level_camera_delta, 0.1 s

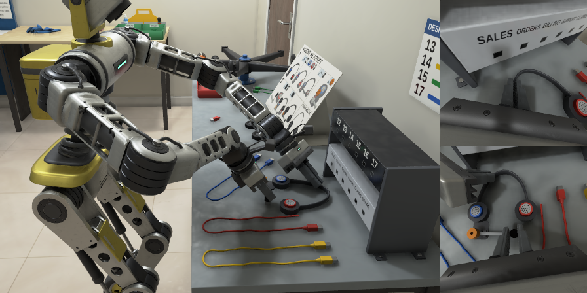R 138 580 860, 58 80 14, 24 -1 -97, 17. L 288 595 941, 63 63 -44, -59 3 -81, 5. Base. Camera 616, 1 46 89, 100 -1 0

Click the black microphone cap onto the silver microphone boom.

R498524500500500504483 L500503500500500502495 B500500500
